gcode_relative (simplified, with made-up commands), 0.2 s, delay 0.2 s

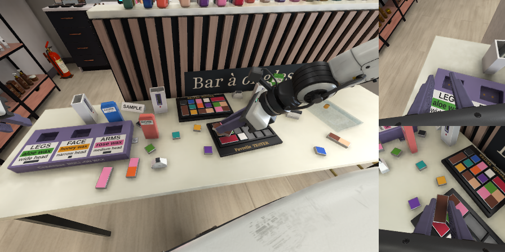R 405 -249 69, 46 33 -82, 59 -81 0, 28. L 591 353 117, 60 12 -79, 20 -98 0, 35. Base. Camera 144 -28 430, 62 -24 -75, -35 -94 0

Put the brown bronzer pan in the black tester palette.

T1 G91 G1 X2.3 Y-33.8 Z-0.1 A0.4 B0.1 C-7.8 S23.7
